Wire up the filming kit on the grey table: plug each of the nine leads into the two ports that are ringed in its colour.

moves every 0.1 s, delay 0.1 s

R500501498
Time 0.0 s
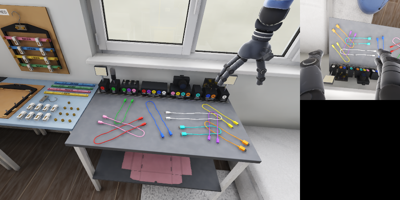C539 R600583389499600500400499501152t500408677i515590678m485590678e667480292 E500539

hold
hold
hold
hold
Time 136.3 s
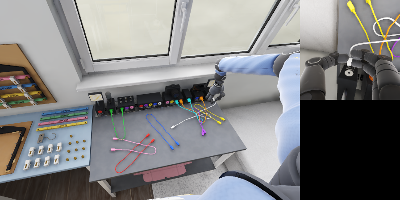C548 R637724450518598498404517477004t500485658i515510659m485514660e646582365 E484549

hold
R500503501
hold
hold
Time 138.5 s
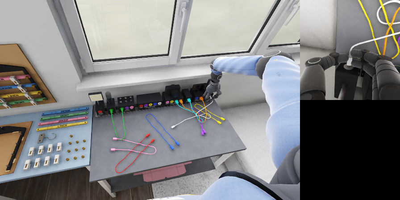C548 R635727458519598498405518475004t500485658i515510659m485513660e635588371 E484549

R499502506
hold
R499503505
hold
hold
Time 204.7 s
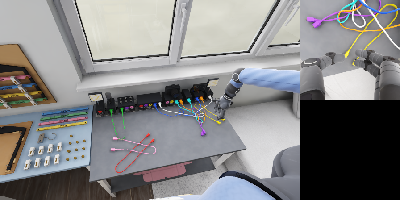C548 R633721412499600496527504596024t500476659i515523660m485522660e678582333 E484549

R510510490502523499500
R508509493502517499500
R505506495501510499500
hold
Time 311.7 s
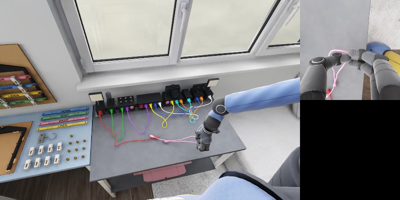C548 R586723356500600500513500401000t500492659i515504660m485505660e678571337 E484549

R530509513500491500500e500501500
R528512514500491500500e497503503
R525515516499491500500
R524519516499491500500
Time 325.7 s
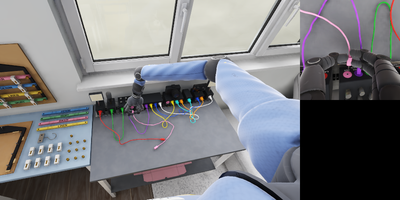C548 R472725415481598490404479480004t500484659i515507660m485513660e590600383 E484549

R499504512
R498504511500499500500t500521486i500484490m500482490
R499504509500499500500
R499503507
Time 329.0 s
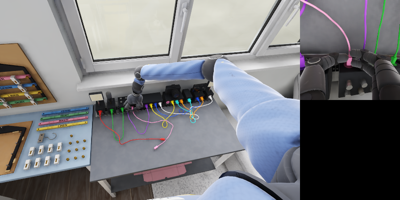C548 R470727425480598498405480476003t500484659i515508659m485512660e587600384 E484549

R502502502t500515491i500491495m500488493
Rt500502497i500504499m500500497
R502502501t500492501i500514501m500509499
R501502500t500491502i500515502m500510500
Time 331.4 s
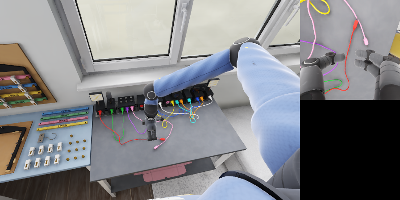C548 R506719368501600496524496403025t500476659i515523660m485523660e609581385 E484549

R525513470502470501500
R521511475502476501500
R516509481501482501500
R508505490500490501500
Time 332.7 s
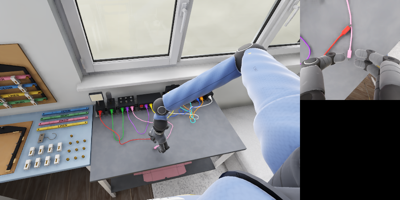C548 R516731356501600500564500423024t500476659i515523660m485523660e615586382 E484549

R501525501500501501500e458515509
R501518500e460511509
R501510499
R502505500
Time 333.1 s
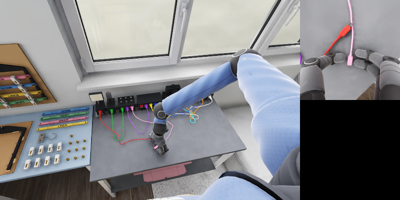C548 R517739356500600500563500422024t500476658i515523660m485523660e613591381 E484549

hold
hold
R502502500t500504500i500495500m500496500
R502501500
Ri500495500m500495500
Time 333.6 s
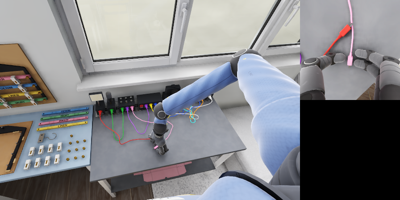C548 R517739356500600500563500422022t500477658i515522660m485522660e613591381 E484549

R501501500t500503500i500495500m500496500
Rt500503500i500495500m500496500
Rt500503500i500495500m500495500
Rt500504500i500495500m500495500
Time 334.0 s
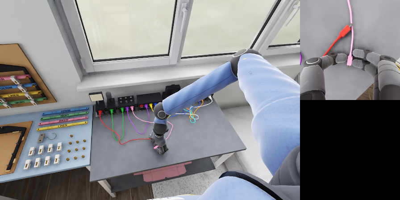C548 R517739356500600500563500422012t500481659i515515660m485516660e613591381 E484549

Rt500504500i500495500m500495500
Rt500499500i500495500m500501500
Ri500498500
Rt500508495i500494496m500493496
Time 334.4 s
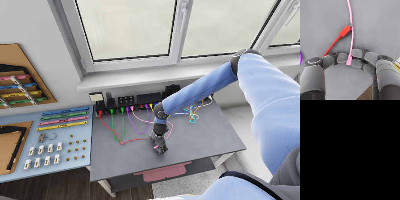C548 R517739356500600500563500422007t500483659i515511661m485514661e613591381 E484549

Rt500517490i500488492m500486493
Rt500521486i500484489m500482490
Rt500520487
hold
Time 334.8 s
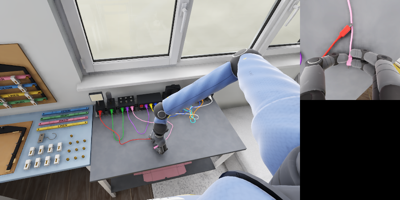C548 R517739356500600500563500422005t500484658i515509660m485513660e613591381 E484549

R501495500t500520487
R501483500
R501474500500503500500i500484491
R501471500500508500500
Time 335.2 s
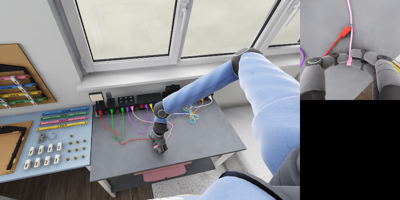C548 R517735356500600501563500422004t500485658i515509659m485513660e614589381 E484549

R503468503501515500500e470481515
R505464508502523501500e472479514
R509465517503528501500e475479513
R515471528503531500500e477479513
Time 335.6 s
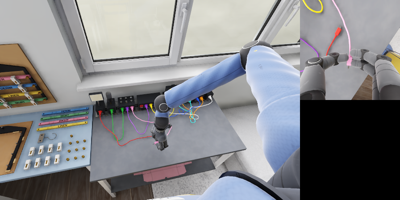C548 R517721358500600503545503411004t500485658i515509659m485513660e619581381 E484549

R519480536503532499500
R521490542504533499500
R521496544504533499500
R522500545503533498500
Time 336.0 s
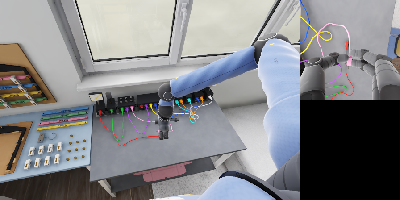C548 R524710372502600508501508400004t500485658i515509659m485513660e628575378 E484549

R521502545503532498500e463492518
R522504544503532497500e460494519
R521506544503532497500
R522508544503533497500
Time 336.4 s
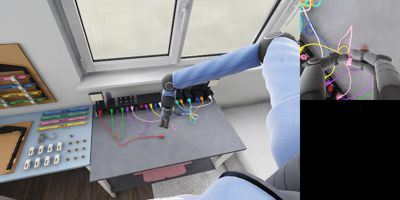C548 R533710390509599509456513411004t500485658i515509659m485513660e630573377 E484549

R521511544503532496500
R519513545502532496500
R514514544502531496500e448506521
R510517541501529496500e444508521
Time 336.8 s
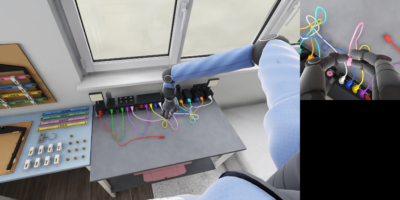C548 R542714409518598506421518442004t500485658i515509659m485513660e626576379 E484549

R504518536501524497500
R500518530501518498500t500521486m500481490
R498517524501510498500
R497517520501504499500
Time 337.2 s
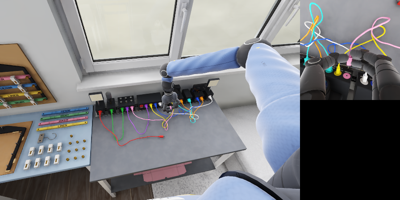C548 R545720424523597499406522473004t500485658i515509659m485513660e616581382 E484549

R498513516
R499507508
hold
hold
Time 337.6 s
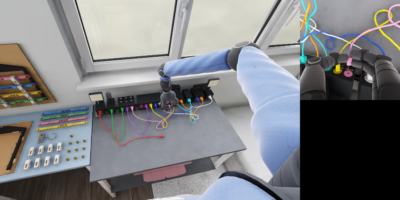C548 R544725430524597499405523477004t500485659i515509660m485513660e609585383 E484549

hold
R500503504
R499505509499500499500
R498505512
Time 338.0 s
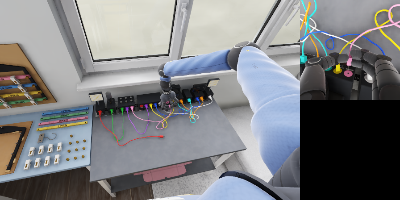C548 R544725430524597499405523477004t500485659i515509660m485513660e609585383 E484549

R497505511500499499500
R499504509
R500504506
R500503505500500500500
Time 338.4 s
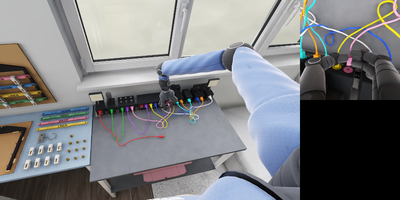C548 R543726435525597499406524476004t500485659i515509660m485513660e604586384 E484549

R499503504
R499503504
R499503505
R499502505
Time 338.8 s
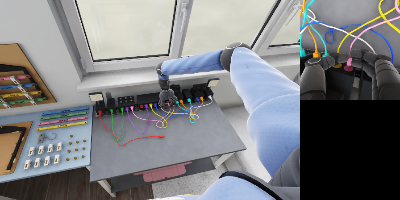C548 R543727437525597499406524476004t500485659i515509660m485513660e603587385 E484549

R499501505
hold
hold
hold
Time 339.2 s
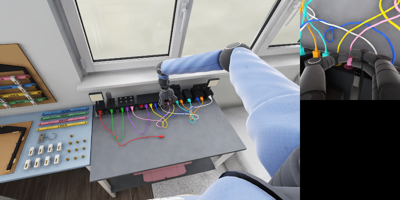C548 R543727438525597499406524475004t500485659i515509660m485513660e602587385 E484549

R499502504502501500500
R499503506503501500500
R499503508504501500500e473493508
R498503509504500500500
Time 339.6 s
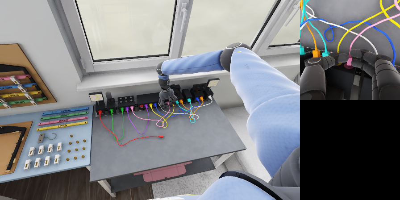C548 R543727439524597500406524476003t500485659i515509660m485513660e603587385 E484549

R497503511504500500500
R497503511
R497502511497502498500
R498501511493502497500
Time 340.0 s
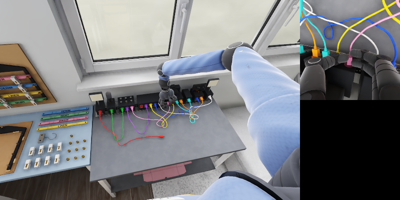C548 R542727441523597504406524476004t500485659i515509660m485513661e604586386 E484549

R497503511501501499500
R498505509511501501500i500483489m500480489
R500504506
R501503504501502499500
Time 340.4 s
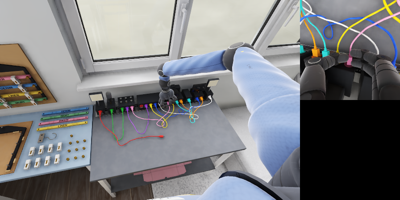C548 R542727441523597506406524476004t500485659i515509659m485513661e605586385 E484549

R499503504497501498500
hold
R499503504
hold
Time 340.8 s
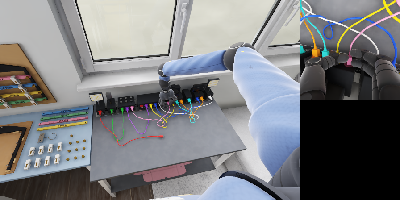C548 R542727440523597506406524477004t500485659i515509660m485513661e606586385 E484549

hold
R500503501
R500503499
hold
R501503499
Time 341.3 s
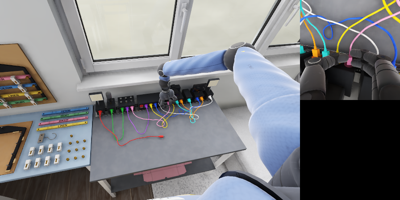C548 R542727440523597507406524477004t500485659i515509660m485513661e606586384 E484549

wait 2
R500503500t500519487i500486491m500483489
R500503502t500508494i500497496m500493494
Rt500495500i500509500m500505498
R500503501500501499500t500491501i500513500m500509499
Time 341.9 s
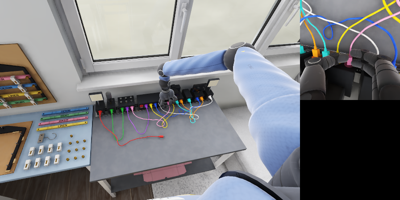C548 R542727440523597506406524477005t500485658i515510659m485514661e606586384 E484549

Rt500490502i500514502m500510500
R499501498t500494500i500508501m500510501
R500496490t500497500i500503500m500510501
R502490481t500499499m500510501
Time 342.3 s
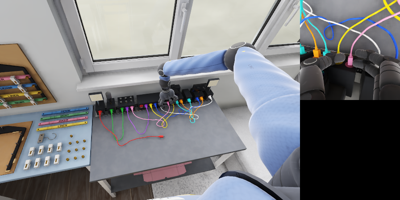C548 R543727440523597506405524478023t500476659i515523660m485519659e606586384 E484549

R505485475499502499500m500508502e489483507
R506483473499506500500t500501500m500502501
R506484474499513502500m500497500
R503488474499520503500e489487506
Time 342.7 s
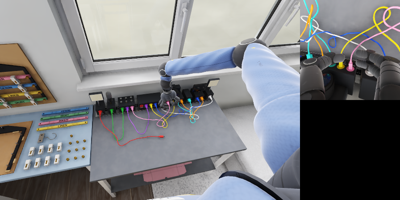C548 R544720429524597505404524483027t500476659i515523660m485527660e613581383 E484549

R500491469499527504500m500496500e486485508
R494492465500531504500m500498500e486492507
R490496462500533504500e489502504
R486499461500534505500e489507503
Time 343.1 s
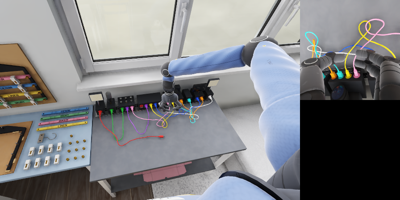C548 R543715418519598498403519516025t500476659i515523660m485523660e620578380 E484549

R485502462501533505500e490510502
R484505462502533505500e489512502
R484508463502533505500e486514503
R484511462503534504500e485516503
